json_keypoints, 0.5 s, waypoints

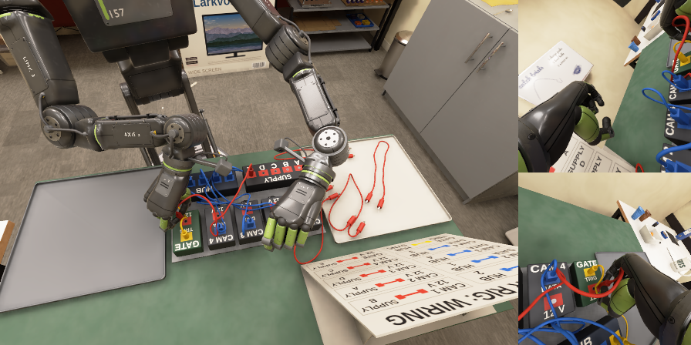R 525 -86 76, 0 1 -100, 54 -84 -1, 1, tips 17 35 106, 18 58 109, 6 45 63, -10 43 56, -22 42 51. L 704 75 147, 41 -36 -84, -29 82 -49, 13, tips 17 -27 107, 17 -67 108, 6 -43 75, -10 -40 66, -21 -39 60. Base. Camera 812 -51 625, -48 29 -82, 46 89 5
{"right": {"points": [525.9, -87.9, 196.4, 519.7, -77.5, 76.6, 531.1, -95.3, 76.3], "thumb": [16.8, 35.0, 105.7], "index": [18.2, 57.5, 108.8], "middle": [6.3, 44.6, 62.6], "ring": [-10.1, 43.1, 55.9], "little": [-21.8, 41.7, 51.3]}, "left": {"points": [655.0, 117.5, 247.8, 699.7, 88.5, 139.1, 709.3, 61.4, 155.2], "thumb": [16.8, -27.3, 106.7], "index": [17.4, -67.0, 107.6], "middle": [6.3, -43.4, 74.6], "ring": [-9.9, -39.9, 66.5], "little": [-21.4, -38.7, 60.0]}, "base": [0.0, 0.0, 0.000]}

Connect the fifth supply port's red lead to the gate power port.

{"right": {"points": [525.5, -83.5, 189.9, 521.3, -72.1, 70.1, 532.1, -88.9, 69.7], "thumb": [19.2, 49.9, 97.5], "index": [21.2, 41.8, 98.4], "middle": [6.3, 44.6, 62.5], "ring": [-10.2, 43.4, 55.7], "little": [-21.4, 41.7, 51.4]}, "left": {"points": [655.0, 117.3, 247.9, 699.7, 88.5, 139.0, 709.3, 61.2, 155.2], "thumb": [16.8, -27.1, 106.8], "index": [16.7, -67.4, 107.9], "middle": [6.3, -43.4, 74.8], "ring": [-9.9, -40.0, 66.5], "little": [-21.2, -38.7, 60.1]}}
